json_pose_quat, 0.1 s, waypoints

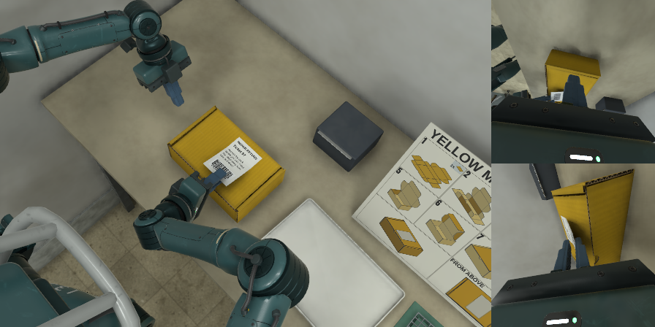R 472 127 100, 90 8 -42, -43 1 -90, 10. L 529 314 145, -2 -36 -93, 100 -4 -1, 0. Base. Camera 193 -181 1072, 32 27 -91, 69 -72 3
{"right": {"position": [0.472, 0.127, 0.100], "rotation": [0.405, -0.608, 0.585, -0.353], "gripper": 0.010}, "left": {"position": [0.529, 0.314, 0.145], "rotation": [0.127, 0.707, 0.683, -0.136], "gripper": 0.000}, "base": [0.000, 0.000, 0.000]}

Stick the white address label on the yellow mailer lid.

{"right": {"position": [0.451, 0.121, 0.110], "rotation": [0.407, -0.610, 0.586, -0.345]}, "left": {"position": [0.530, 0.312, 0.145], "rotation": [0.126, 0.707, 0.683, -0.134]}}
